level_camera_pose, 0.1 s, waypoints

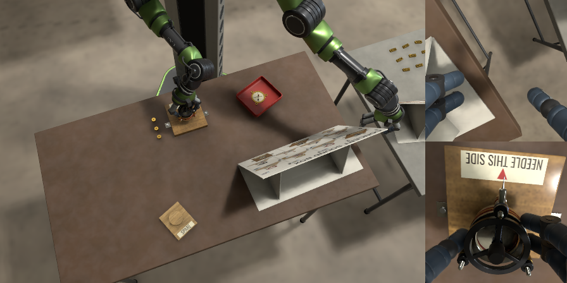R -118 1271 685, -3 100 -1, 87 3 50, 50, tips 0 -34 145, 12 32 147, -12 34 146. L 590 1232 586, 0 100 0, 96 0 -26, 64, tips 0 41 145, 12 -40 147, -12 -40 146. Base. Camera 1341, -1 92 40, 100 1 0
R470818421497600499587503550050t500500500i500500500m500500500 L647808396500600500596500474064t500500500i500500500m500500500 B500500500

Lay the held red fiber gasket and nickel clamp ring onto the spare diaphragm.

R470818421497600499587504550034t500510498i500494499m500491499 L641808394500600500597500477064
